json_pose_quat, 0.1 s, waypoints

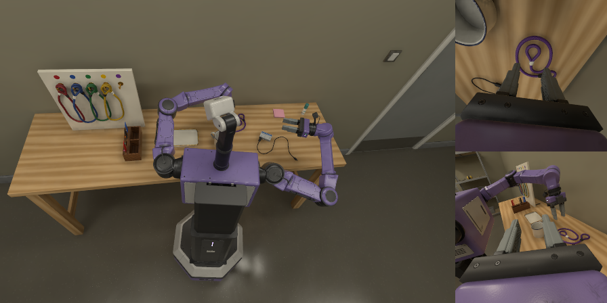R 354 -333 306, 20 98 -6, 98 -20 0, 42. L 552 -54 129, 9 -22 -97, 99 13 6, 42. Base. Camera -536 68 1283, 57 -8 -82, 1 -99 11
{"right": {"position": [0.354, -0.333, 0.306], "rotation": [0.434, -0.564, -0.459, -0.531], "gripper": 0.042}, "left": {"position": [0.552, -0.054, 0.129], "rotation": [0.108, 0.659, 0.742, -0.053], "gripper": 0.042}, "base": [0.000, 0.000, 0.000]}

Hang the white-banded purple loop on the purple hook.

{"right": {"rotation": [0.433, -0.564, -0.460, -0.532]}, "left": {"position": [0.559, -0.076, 0.101], "rotation": [0.099, 0.636, 0.761, -0.082]}}
